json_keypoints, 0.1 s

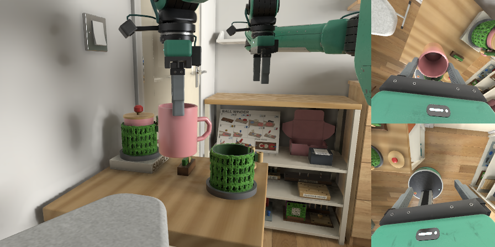R 403 -190 1023, -1 -1 -100, 0 -100 1, 110. L 631 143 988, 0 1 -100, 11 -99 -1, 78. Camera 588 692 1070, 5 -98 -21, -100 -5 -1
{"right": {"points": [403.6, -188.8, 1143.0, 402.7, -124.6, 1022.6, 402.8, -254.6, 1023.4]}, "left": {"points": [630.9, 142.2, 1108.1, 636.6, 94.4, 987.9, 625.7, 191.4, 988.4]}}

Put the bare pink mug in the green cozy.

{"right": {"points": [403.5, -188.8, 1142.7, 402.7, -124.7, 1022.3, 402.7, -254.7, 1023.2]}, "left": {"points": [580.5, 127.6, 1124.6, 580.3, 84.1, 1004.6, 579.6, 170.8, 1004.5]}}
